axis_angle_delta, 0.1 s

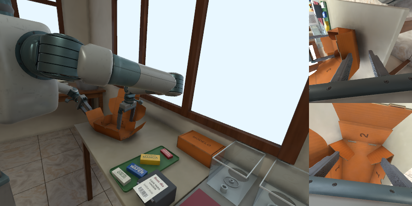R 566 -95 92, 2 17 -99, -100 5 -1, 128. L 582 241 71, -4 -82 -57, 3 57 -82, 50. Base. Camera -207 -639 556, 87 38 -31, 42 -91 7

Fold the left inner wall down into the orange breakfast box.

right position: -0.1 -0.3 -1.2; rotation: -0.75 0.57 -0.34 0.8; gripper: 12.8
left position: -0.1 -4.6 -0.2; rotation: 0.66 -0.60 0.45 0.1
